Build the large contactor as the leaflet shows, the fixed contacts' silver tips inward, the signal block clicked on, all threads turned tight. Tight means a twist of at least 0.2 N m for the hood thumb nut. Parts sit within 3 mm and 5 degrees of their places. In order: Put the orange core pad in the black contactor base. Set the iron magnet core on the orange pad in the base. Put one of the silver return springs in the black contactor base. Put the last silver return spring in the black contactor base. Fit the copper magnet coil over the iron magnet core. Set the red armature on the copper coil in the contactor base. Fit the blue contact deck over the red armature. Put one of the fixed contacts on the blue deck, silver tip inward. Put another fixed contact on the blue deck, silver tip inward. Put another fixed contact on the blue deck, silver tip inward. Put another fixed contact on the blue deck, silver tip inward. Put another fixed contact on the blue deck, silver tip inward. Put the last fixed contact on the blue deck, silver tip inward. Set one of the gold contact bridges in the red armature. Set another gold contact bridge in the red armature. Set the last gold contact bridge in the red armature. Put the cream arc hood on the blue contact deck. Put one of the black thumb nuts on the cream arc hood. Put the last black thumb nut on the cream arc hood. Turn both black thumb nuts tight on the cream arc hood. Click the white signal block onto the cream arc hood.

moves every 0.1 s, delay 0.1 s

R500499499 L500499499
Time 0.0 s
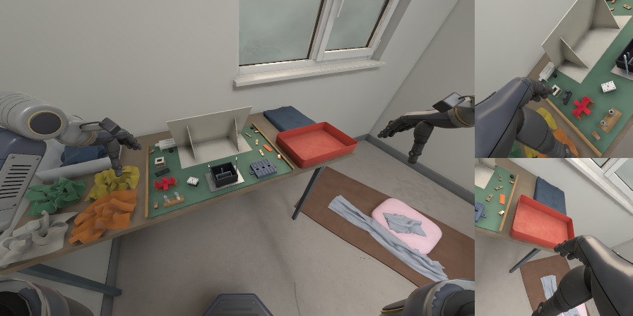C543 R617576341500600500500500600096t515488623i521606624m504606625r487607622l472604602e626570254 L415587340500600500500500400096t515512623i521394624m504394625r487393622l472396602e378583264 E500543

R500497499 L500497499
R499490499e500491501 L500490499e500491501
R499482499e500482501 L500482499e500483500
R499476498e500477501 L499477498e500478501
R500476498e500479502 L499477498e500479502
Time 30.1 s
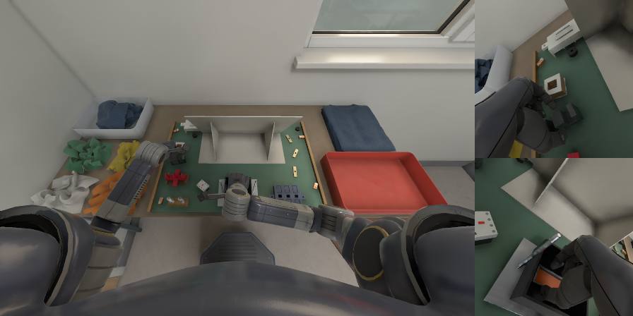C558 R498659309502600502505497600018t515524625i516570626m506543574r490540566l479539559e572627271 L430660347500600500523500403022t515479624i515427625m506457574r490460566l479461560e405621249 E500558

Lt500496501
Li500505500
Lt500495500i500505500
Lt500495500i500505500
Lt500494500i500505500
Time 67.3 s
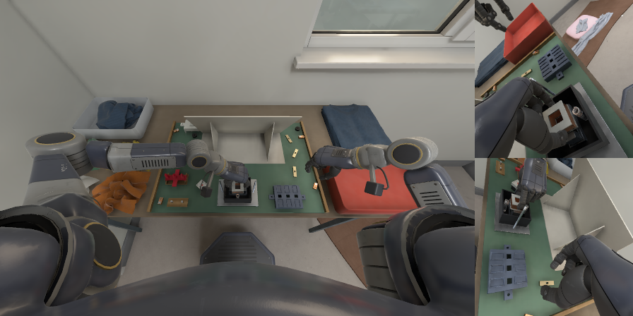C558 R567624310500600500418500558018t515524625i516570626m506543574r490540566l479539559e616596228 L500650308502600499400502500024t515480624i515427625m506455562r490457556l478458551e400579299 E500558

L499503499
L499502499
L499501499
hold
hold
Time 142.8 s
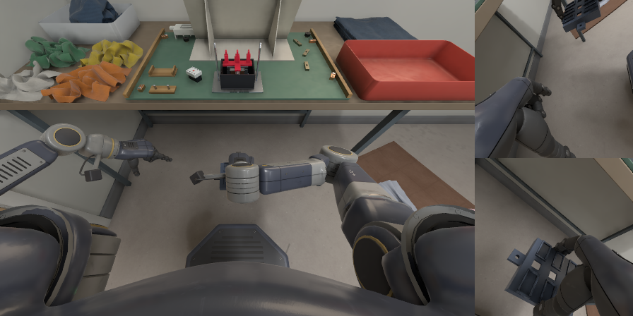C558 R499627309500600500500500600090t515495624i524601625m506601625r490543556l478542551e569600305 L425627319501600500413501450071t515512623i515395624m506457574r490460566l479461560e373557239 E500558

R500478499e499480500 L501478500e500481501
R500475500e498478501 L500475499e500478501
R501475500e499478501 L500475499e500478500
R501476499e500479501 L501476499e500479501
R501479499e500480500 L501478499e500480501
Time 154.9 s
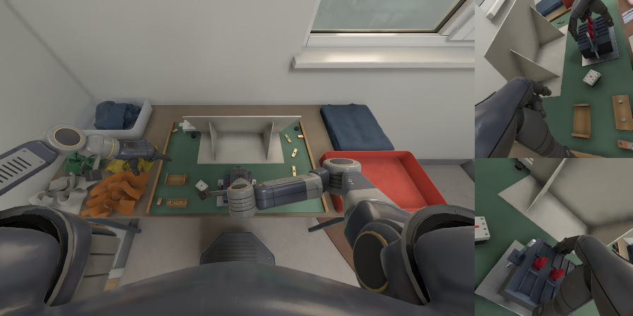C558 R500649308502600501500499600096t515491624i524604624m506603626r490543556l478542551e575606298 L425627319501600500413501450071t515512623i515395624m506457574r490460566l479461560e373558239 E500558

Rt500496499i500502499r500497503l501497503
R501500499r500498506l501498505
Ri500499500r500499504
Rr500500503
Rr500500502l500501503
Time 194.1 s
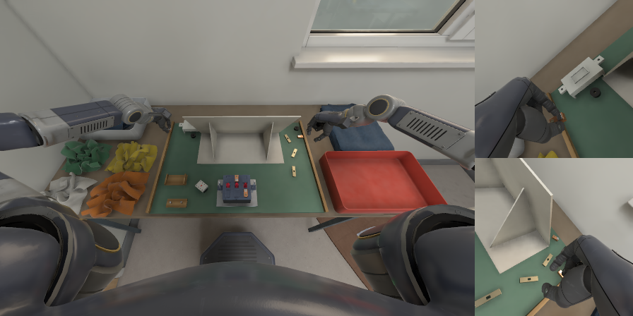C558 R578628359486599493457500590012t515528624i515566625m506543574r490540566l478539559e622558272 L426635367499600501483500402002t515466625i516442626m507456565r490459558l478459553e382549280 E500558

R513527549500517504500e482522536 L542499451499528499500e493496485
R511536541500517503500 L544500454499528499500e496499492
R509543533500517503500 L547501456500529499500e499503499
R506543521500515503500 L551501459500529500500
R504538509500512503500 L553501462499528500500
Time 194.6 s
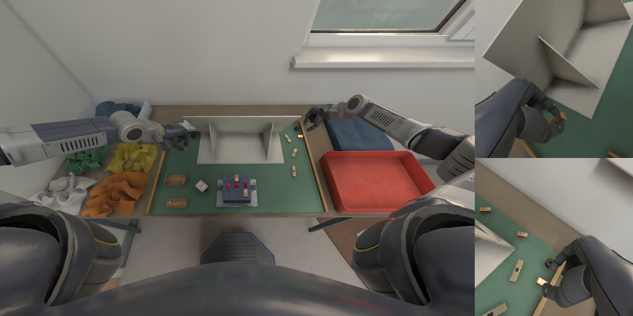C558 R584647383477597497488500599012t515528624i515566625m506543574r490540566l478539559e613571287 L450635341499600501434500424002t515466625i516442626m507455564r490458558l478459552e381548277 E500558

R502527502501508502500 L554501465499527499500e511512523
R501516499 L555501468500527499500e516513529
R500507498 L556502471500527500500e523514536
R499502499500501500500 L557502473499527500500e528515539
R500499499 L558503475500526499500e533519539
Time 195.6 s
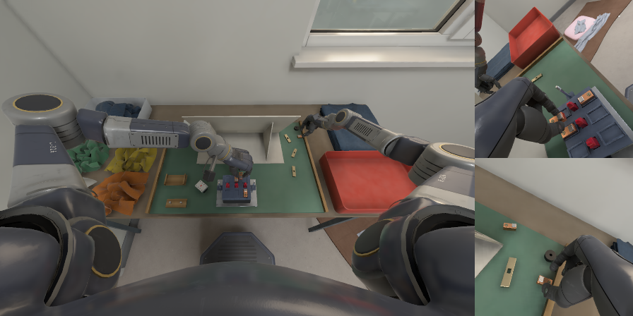C558 R584657384474596500498500600012t515528624i515566625m506543574r490540566l478539559e610576288 L506639314499600500400499508002t515466625i516442626m507455564r490458558l478459552e408563308 E500558

L499507499
L498502499500500500500
R499499499
hold
hold
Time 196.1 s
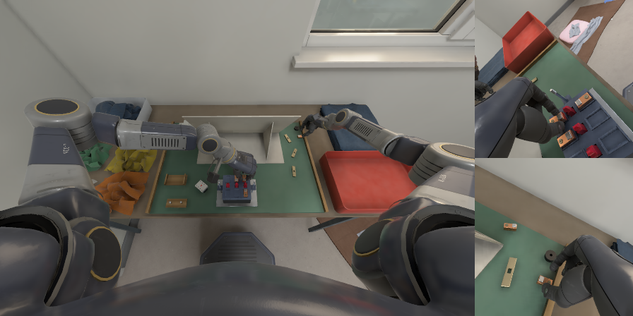C558 R584657384474597499498500600012t515528624i515566625m506543574r490540566l478539559e611577288 L507642314500600500400500509002t515466625i516442626m507455564r490458558l478459552e409565309 E500558

L500500499500498500500
L500501500500496499500
L500501500500495499500
L500501500500495500500
L501501500500497500500
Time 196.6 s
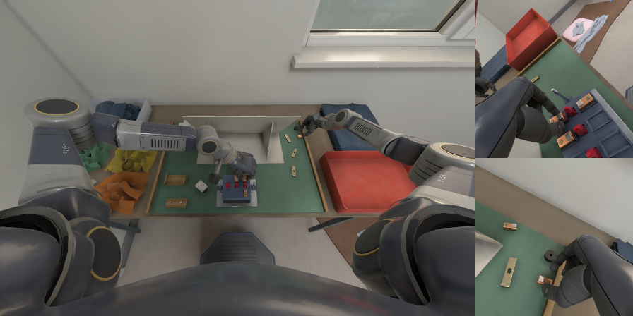C558 R584657384474596499498500600012t515528624i515566625m506543574r490540566l478539559e611577288 L507643314500600499400500503002t515466625i516442626m507455564r490458558l478459552e409564309 E500558

L501502500
L501503501
L500503500
L500502499
L499502499
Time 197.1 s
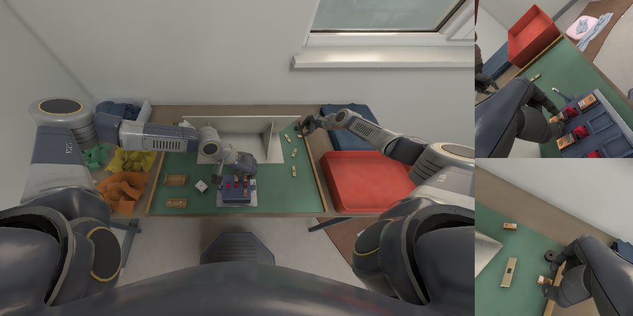C558 R584657384474596499498500600012t515528624i515566625m506543574r490540566l478539559e611577288 L508644315500600499400500502002t515466625i516442626m507455564r490458558l478459552e410565309 E500558

hold
hold
hold
R498504499500500495500 Lt501495499i501505499
R497510498500501491500 Lt500501500i500501500
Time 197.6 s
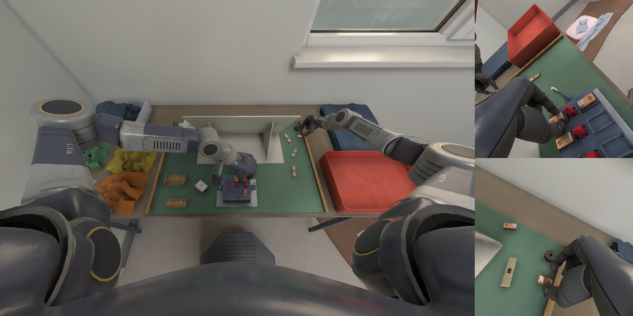C558 R584658384477597499498500600012t515528624i515566625m506543574r490540566l478539559e610576289 L508645315500600499400500502002t515466625i516441626m507455564r490458558l478459552e410565309 E500558

R497512499500500493500 Lt500502500i500499500
R499511499 Lt500503500i500497500
R499509498 Lt500503500i499496500
R500505499t500504500i500496500 Lt500505499i499493499m500500502r500500502l500500502
R499502499t500505500i500495500 Lt500503500m500501505r500501504
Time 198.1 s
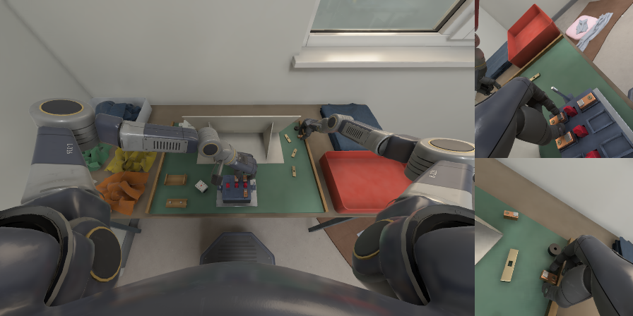C558 R584664384483598499498500600011t515528624i515565626m506543574r490540566l478539559e608576291 L508645315500600499400500502009t515470625i515437626m507455565r490458558l478459552e410565309 E500558

R499500499i500495500 Lt500501499i500497499m500500504l501502505
Rt500504500i501494500 Lt500499500i500501500m500501507l500501503
Rt500504500i501494500 Lr500500502l500500503
Ri501494500 Lr500500502l500500502
Rt500502499i500496498 Lm499500502
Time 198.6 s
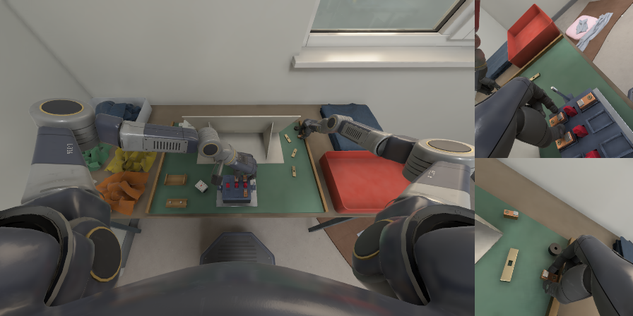C558 R584664384483598499498500600003t515533625i516559627m506543574r490540566l478539559e608577291 L508645315500600499400500502009t515471625i515436626m507457573r490459563l478460557e410566309 E500558

Rt500506498i501492497m500500498r500500497l501500498 Lr500500502
R499498499t500507498m500500497 L500498499r500500502l500500501
R499492499t500508498i501492498m500500497r500500497l501500497e500493502 L500492499l500500501e501493501
R500485498t501508498i501493498m500500497r500500497e503487500 L499484498500499500500r500500502
R501477492501496500500m500500497r500500497l500500498e509487493 L496475498500497500500l501500501
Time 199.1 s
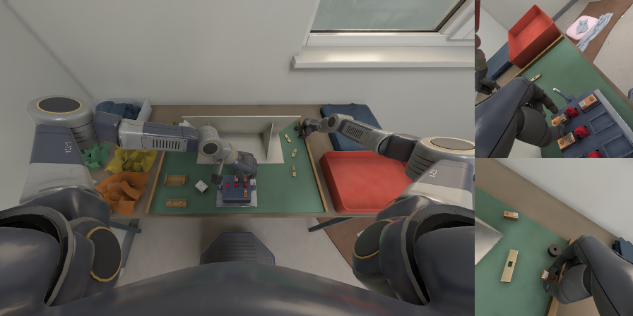C558 R584661384483598499498500600002t515533624i516558626m507543571r490540563l479539556e609574291 L508641315500600499400500501009t515471625i515436626m506457574r490459565l478461559e410562309 E500558

R499470484500490500500m500500497r500500497l500500498e514488485 L489468498500494500500
R492465473500486500500e519485476 L475464497500490500500
R484464462500483500500m500500497r500501498l500501498e520483473 L459465495500488500500
R477468456500481500500e518484472 L448473494500488500500
R471475454500481501500e514490474 L443482494500488500500
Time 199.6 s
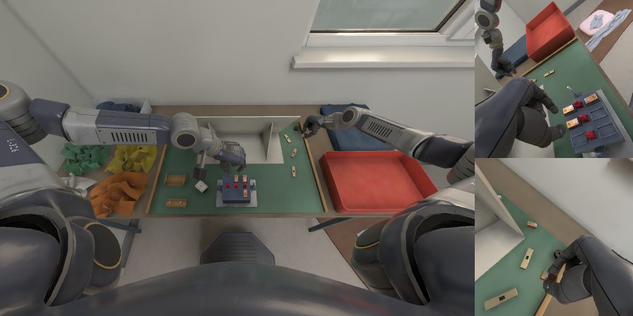C558 R578644368484599496472500596002t515533624i516558626m507544567r490541559l479540554e619564278 L491624314500600500402500483009t515471625i515436626m506457574r490459566l479461560e393548295 E500558

R466482454499481501500m500501498r500501498l500501499e510493479 L442488494500488500500
R464486456499480500500e507495484 L442492495500487501500
R461489457499480500500e504497490 L441497495500487501500
R459490459500480501500e502497495 L440498495500488500500
R456493461500480501500e500498501 L440500495499488500500
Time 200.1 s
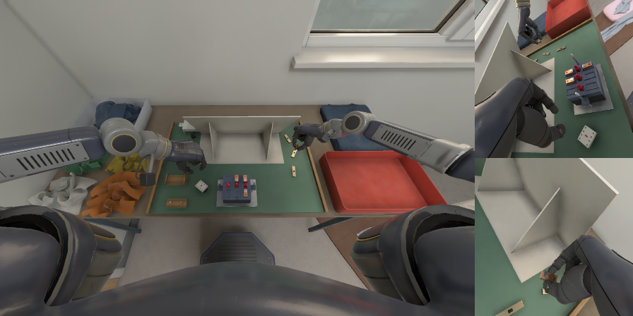C558 R559637344486599490438500579003t515533624i516558626m507545565r490541558l478541553e623560269 L459620311501600500409501459009t515471625i515436626m506457574r490459566l479461560e374546258 E500558

R453495463499480500500e496498511 L442502494499488501500
R451496468499480500500e494500517 L451504496500489501500
R450497471500480500500e489501525 L462505497500491501500
R448498474500480500500e485501531 L475506497500494501500
R447499476499481501500e480502536 L486507499500497500500
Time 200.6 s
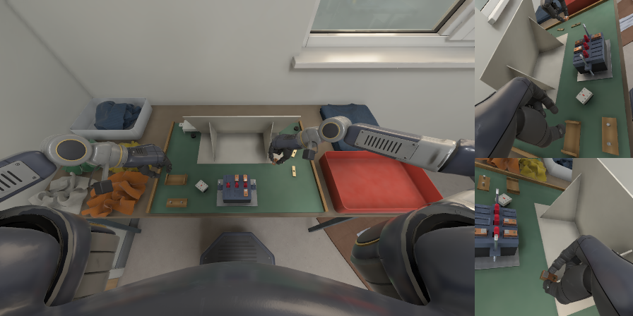C558 R532635327492599485413500550003t515533624i516558626m507545565r490541558l478541553e619559280 L435622310500600500418500443009t515471625i515436626m506457574r490459566l479461560e374550233 E500558

R446499479499481501500 L494504499
R445500481500481500500 L499501499
R444502483501481500500e462509542
R446505484500482501500e458509539
R455509488500485501500
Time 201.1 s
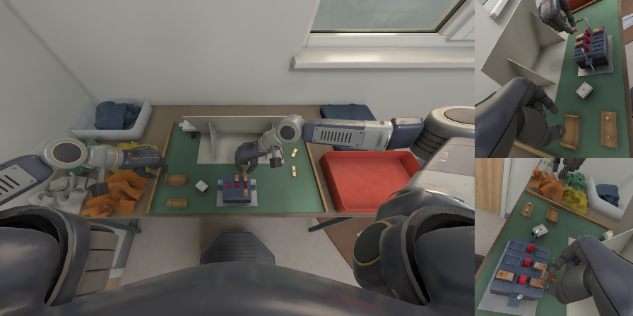C558 R501636317498598483401500515003t515533624i516558626m507545565r490541558l478541553e600563303 L434624309500600500418500443009t515471625i515436626m506457574r490459566l479461560e374551232 E500558

R467512492500489500500
R483513496500494500500
R496511498501498501500
R501506499
hold
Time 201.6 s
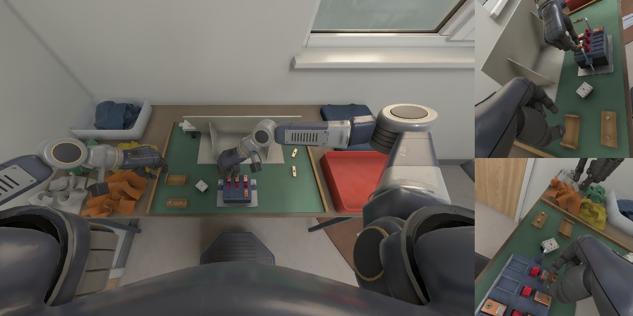C558 R492642315499599483400500504003t515533624i516558626m507545565r490541558l478541553e591569308 L434624309500600500418500443009t515471625i515436626m506457574r490459566l479461560e374551232 E500558

hold
hold
R500501500500500501500
R500503501501500503500
R500503501501500504500
R500503500
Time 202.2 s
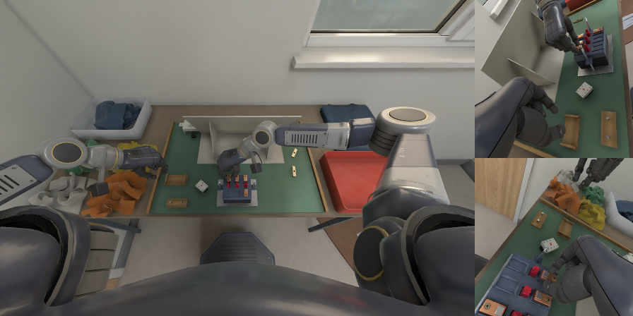C558 R492643316497599484400497504003t515533624i516558626m507545565r490541558l478541553e592572307 L434624309500600500418500443009t515471625i515436626m506457574r490459566l479461560e374551232 E500558

R500503500
R499503500
R499502500
R501502499
R501502499
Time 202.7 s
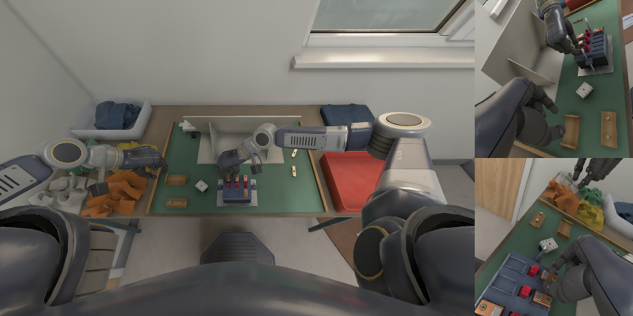C558 R491645316496599484400496504003t515533624i516558626m507545565r490541558l478541553e591574307 L434624309500600500418500443009t515471625i515436626m506457574r490459566l479461560e374551232 E500558

hold
hold
Rt501506498i501495498r500501500
Rt500502499i500498499
Rt500499500i500501500r500499500
Rt500498500i500502500r500499500
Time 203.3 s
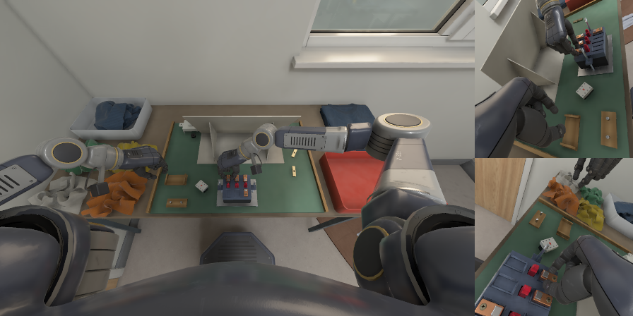C558 R491645316495599484400496504004t516533624i516558625m507545565r490542558l478541553e591574307 L434624309500600500418500443009t515471625i515436626m506457574r490459566l479461560e374551232 E500558

Rt500497500i500503500
Rt500496500i499504500
hold
Rt500497500
R501499499t500497500
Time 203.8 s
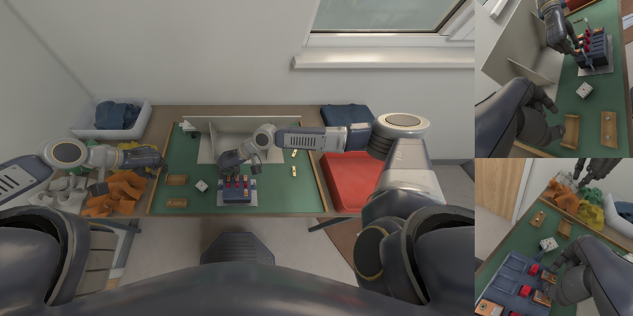C558 R491645316496599484400496504009t516529624i515563626m507545565r490541558l478541553e591574307 L434624309500600500418500443009t515471625i515436626m506457574r490459566l479461560e374551232 E500558

R501492499
R501483499e501487502
R504475498501499500500t500502501i500501500m500500502r500500502l500500502
R510470496502499500500m500501504
R525468492502498499500t500502500m500499507r500499506l501498503
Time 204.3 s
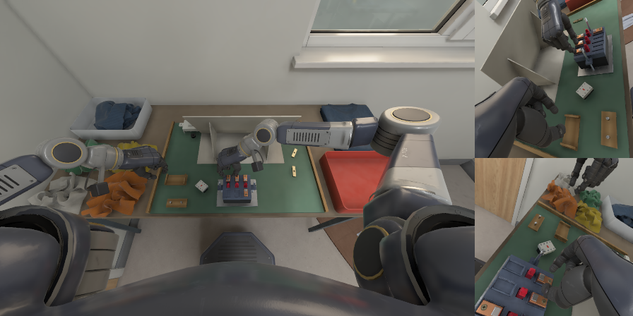C558 R492637316496599485400496503011t515528624i515564626m507545566r490541559l478541553e594567306 L434624309500600500418500443009t515471625i515436626m506457574r490459566l479461560e374551232 E500558

R540469488503498499500l501498503e535478475
R550476486503498500500m499500502r500500504l500500503e542482464
R555484484503497499500m499500502r500500502l500500503
R556490484503497499500m500500502r500500502
R556493484503497499500m500500502e535500445
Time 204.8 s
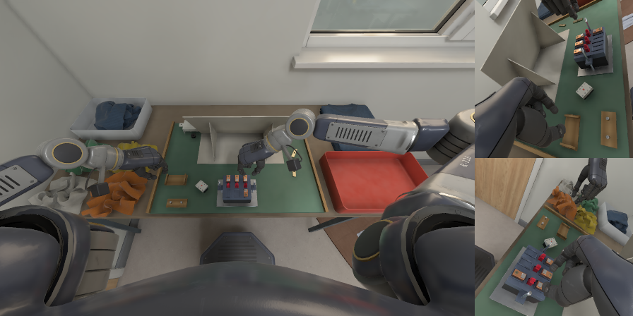C558 R516624309498600491400498499010t516529624i515564626m506544572r490540565l478540558e616560285 L434624309500600500418500443009t515471625i515436626m506457574r490459566l479461560e374551232 E500558

R555496484502497499500m500500502l500500501e529498444
R556499484502497499500e523499441
R557501485503497499500e517501439
R555502485503497499500e511502441
R548504486503498499500e504502451
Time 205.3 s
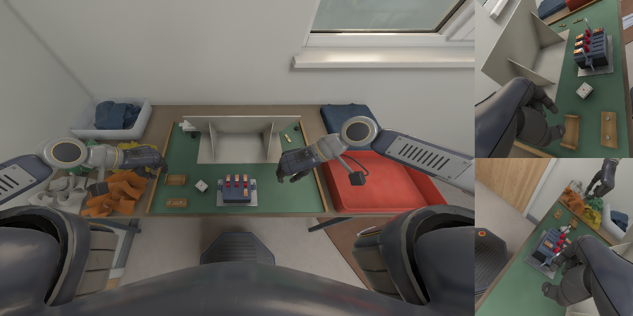C558 R547623301499600497400499494010t516529624i515564626m506544574r490540566l478540559e627560251 L434623309500600500418500443009t515471625i515436626m506457574r490459566l479461560e374551232 E500558

R538505489502498499500
R525507493
R514507497
R506504499
hold
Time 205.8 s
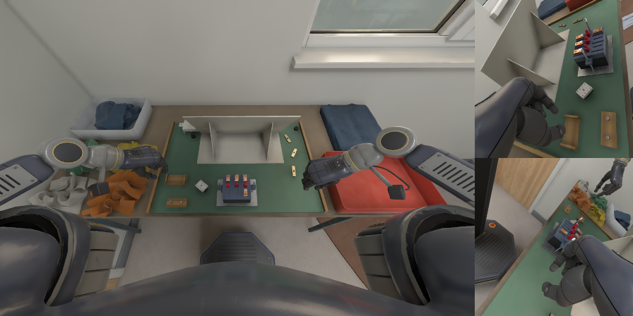C558 R562626298500600500400500492010t516529624i515564626m506544574r490540566l478540559e627562239 L434624310500600500418500443009t515471625i515436626m506457574r490459566l479461560e374551233 E500558

R500500498501499500500
hold
R500500499500500500500
hold
B506500500
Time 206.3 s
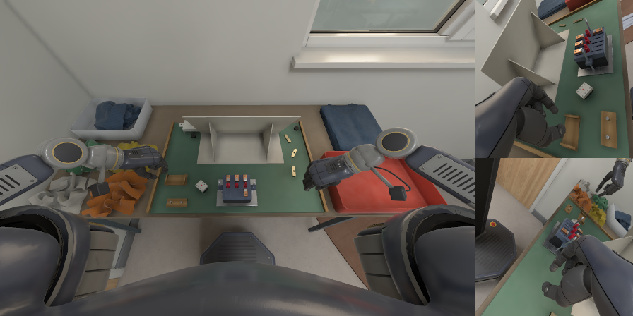C558 R562626297500600500400500491010t516529624i515564626m506544574r490540566l478540559e627562239 L434624310500600500418500443009t515471625i515436626m506457574r490459566l479461560e374551233 E500558

B519500500
B532500500
B543500500
B549500500
B550500500
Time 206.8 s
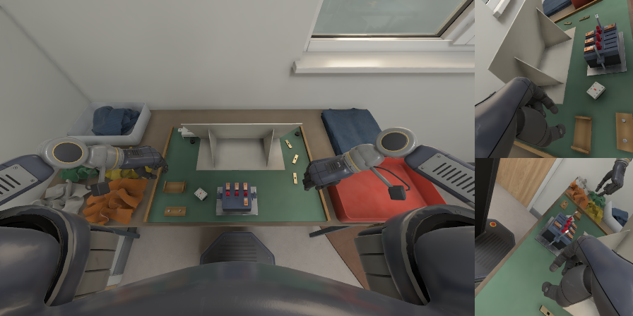C558 R562626298500600500400500491010t516529624i515564626m506544574r490540566l478540559e627562243 L434624310500600500418500443009t515471625i515436626m506457574r490459566l479461560e374552237 E500558

B546500501
B538500501
B527500500
B514500499
hold
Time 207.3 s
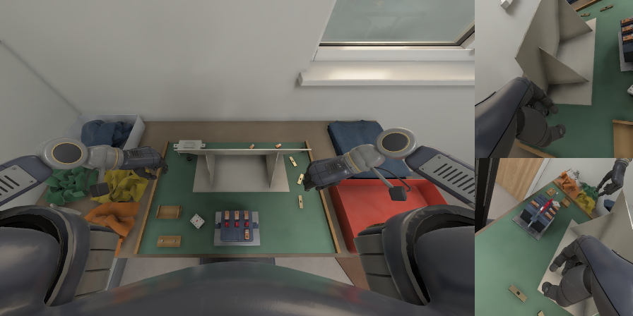C559 R562626296500600500400500491010t516529624i515564626m506544574r490540566l478540559e627562237 L434624308500600500418500443009t515471625i515436626m506457574r490459566l479461560e374551230 E500558

hold
hold
hold
hold
hold
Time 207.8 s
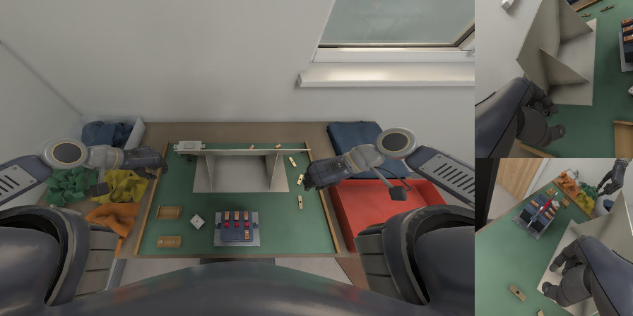C558 R562626298500600500400500491010t516529624i515564626m506544574r490540566l478540559e627562240 L434624310500600500418500443009t515471625i515436626m506457574r490459566l479461560e374551233 E500558

hold
hold
R500499498i500501500 L500499498
R500495499t500498500i500502500
R500489500
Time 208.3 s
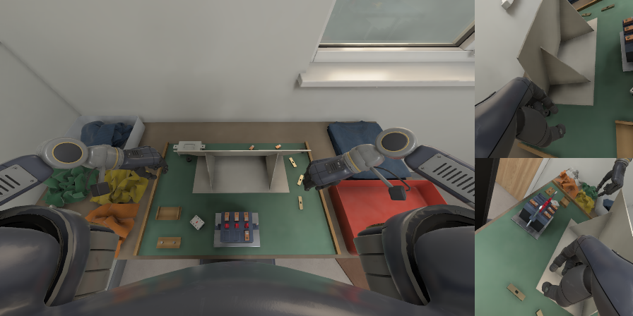C558 R562626298500600500400500491010t516529624i515565626m506544574r490540566l478540559e627562239 L434624310500600500418500443009t515471625i515436626m506457574r490459566l479461560e374551233 E500558

R499478501499503500500
R498466502498506500500e500480498
R495454507498508500500e499473505
R490446515497510500500e499470513
R482450527497511500500e497471530
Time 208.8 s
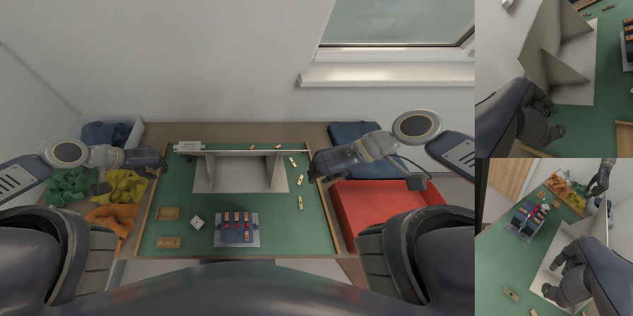C558 R561608300500600497400500501013t515527624i515566626m506544574r490540566l478540559e627551241 L434624310500600500418500443009t515471625i515436626m506457574r490459566l479461560e374551233 E500558

R476460537497511500500e494474543
R471473546497510501500e492489554
R468486551497510501500e489502560
R467497552497511501500e485511560
R467505551497511501500
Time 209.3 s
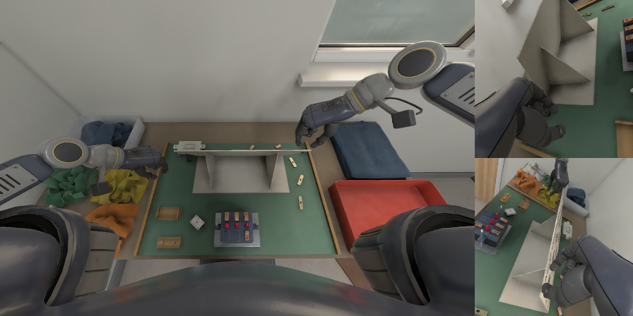C558 R546592324498600491402500521013t515527624i515566626m506544574r490540566l478540559e622546271 L434624310500600500418500443009t515471625i515436626m506457574r490459566l479461560e374551233 E500558

R468513550498511501500
R469520548498511501500e474507545
R472529545498511501500e474510539
R475538542498511501500e474517535
R479546536498511501500e477523528
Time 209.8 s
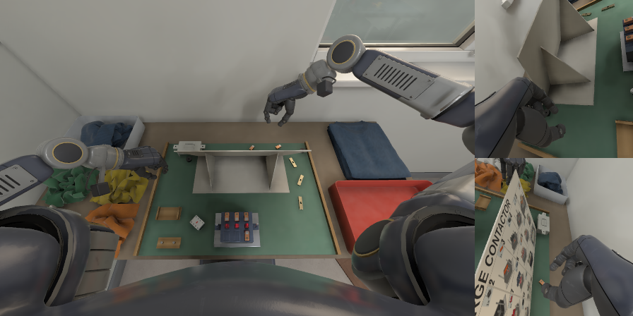C558 R529603350494599485408500540013t515527624i515566626m506544574r490540566l478540559e608551295 L434624309500600500418500443009t515471625i515436626m506457574r490459566l479461560e374551232 E500558

R483552529499511502500e480527522
R488557522499511502500e483530516
R492561517498511501500e485534511
R495563512498511501500e486534508
R497562507499510502500e488534504
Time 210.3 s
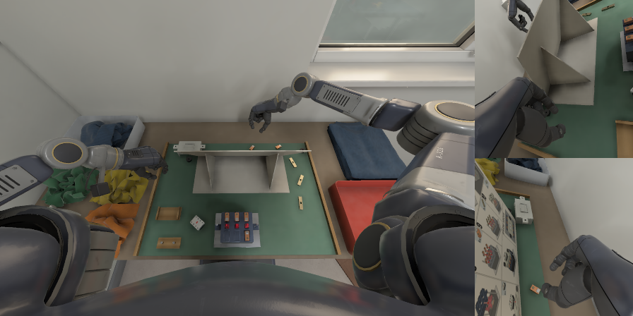C558 R520632364487597481419501558013t515527624i515566626m506544574r490540566l478540559e598568304 L434624309500600500418500443009t515471625i515436626m506457574r490459566l479461560e374551232 E500558

R499554503499509502500
R500542501500507501500
R501529500500505500500
R501517499
R501508498
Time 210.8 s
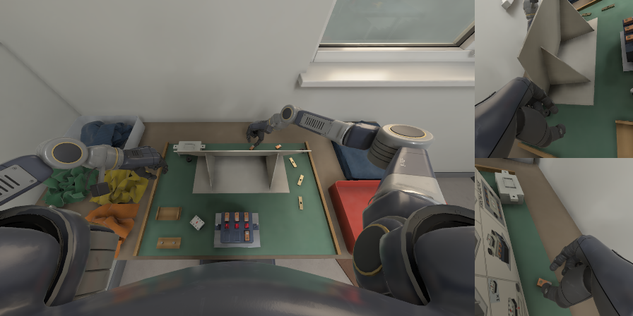C558 R519656366482597481427500569013t515527624i515566626m506544574r490540566l478540559e594580303 L434624309500600500418500443009t515471625i515436626m506457574r490459566l479461560e374551232 E500558

hold
hold
hold
R501504500
R502510501500499501500
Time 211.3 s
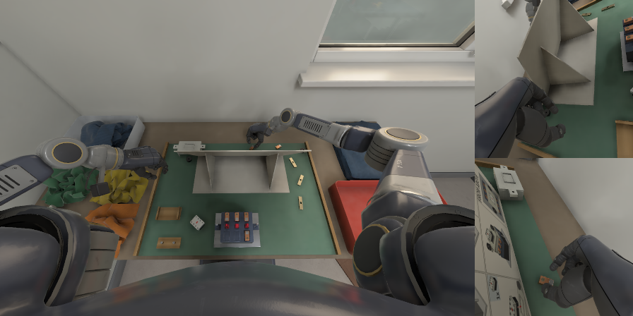C558 R519658366483597481427500569013t515527624i515566626m506544574r490540566l478540559e594581303 L434624309500600500418500443009t515471625i515436626m506457574r490459566l479461560e374551232 E500558

R501513500
R501513499e495507500
R501510499
R501506499t500504500i500495500
Rt500505500i500494500
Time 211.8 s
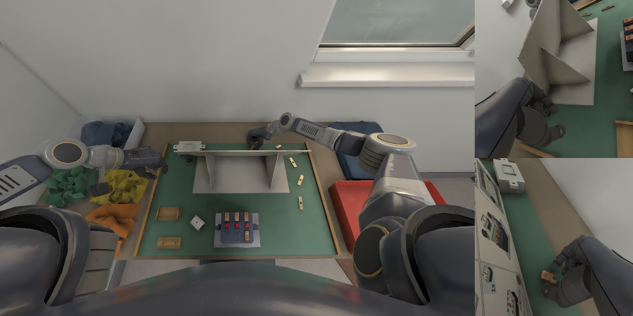C558 R519664367482596481427500568012t515528624i515565626m506544574r490540566l478540559e592586303 L434624309500600500418500443009t515471625i515436626m506457574r490459566l479461560e374551232 E500558

Ri500494500
Rt500504500i501494500
Rt500504500i501494500
hold
Rt500503499i501495498m500500499
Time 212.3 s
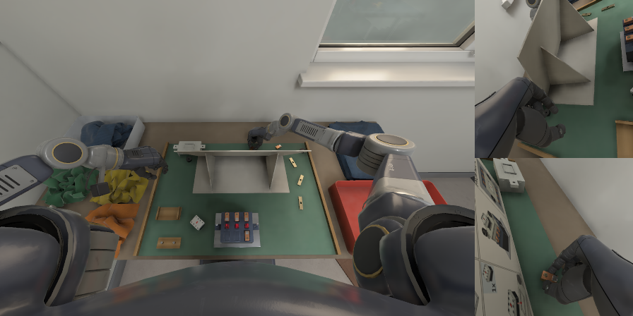C558 R519664367482597481427500568004t516532625i516558627m506544574r490540566l478540559e592586303 L434624309500600500418500443009t515471625i515436626m506457574r490459566l479461560e374551232 E500558

Rt500507498i501492497m500500497r500500497l501500498
R500499499
R500493499t501509498i501492498m500500497l501500497
R500485499500499500500m500500497r500500497
R501474499500497500500m500500497l500500498
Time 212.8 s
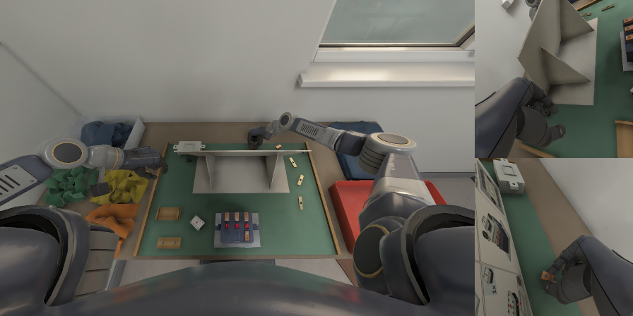C558 R519662366482597481426500568003t515533625i516558626m506544571r491540562l479540556e592584303 L434624309500600500418500443009t515471625i515436626m506457574r490459566l479461560e374551232 E500558

R501462500500496500500e507478503
R500450498500495500500i501491497m500500497r500500497l500500498e508471504
R499443494500493500500e509468502
R498440490500493500500m500500497r499501498l500501498e509466501
R497440487500493500500e509468498
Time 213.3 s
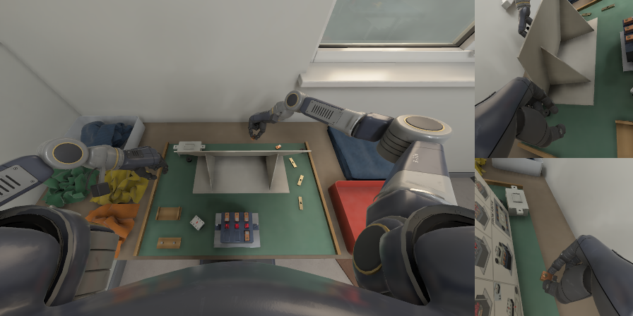C558 R519634365485597480420500559003t516533625i516557626m506544567r491540559l479540554e598568304 L434624309500600500418500443009t515471625i515436626m506457574r490459566l479461560e374551232 E500558

R497442482499493500500e508470496 Le500501502
R496444476499493501500m500500498r500501499l500501499e509469493
R494449469500493501500
R494453463500493500500
R493460456499493500500e510474487
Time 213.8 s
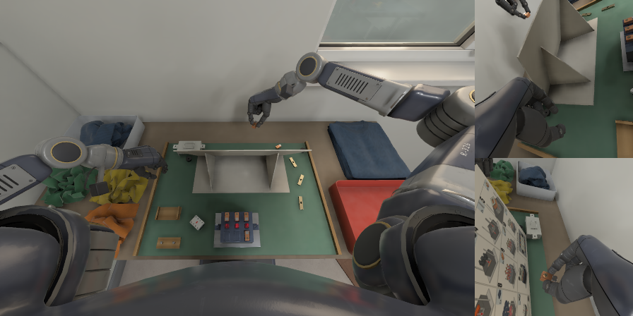C558 R516604350487597478412499548003t516533625i516557626m506544564r490541558l478542552e604551299 L434623309500600500418500443009t515471625i515436626m506457574r490459566l479461560e374551232 E500558

R491467451499493500500
R490476446500493500500
R490484443500493500500e512500487
R490491441499493500500e511508490
R490497440499493501500e509511492
